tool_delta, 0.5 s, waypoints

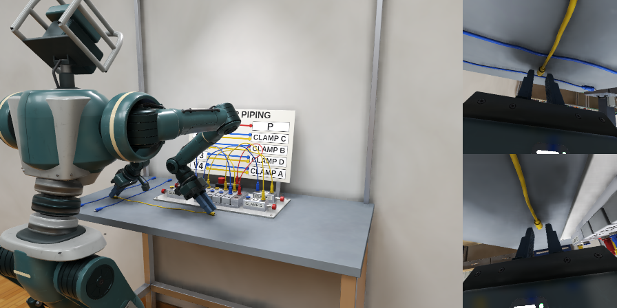R -79 437 1224, 61 74 -28, 42 -1 91, 23. L -493 439 1425, -62 73 29, -42 0 -91, 23. Base. Camera 462, 0 19 98, 100 1 0

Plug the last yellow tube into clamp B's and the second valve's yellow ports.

R507500508500500500477 L506500506500500500477 B500500500
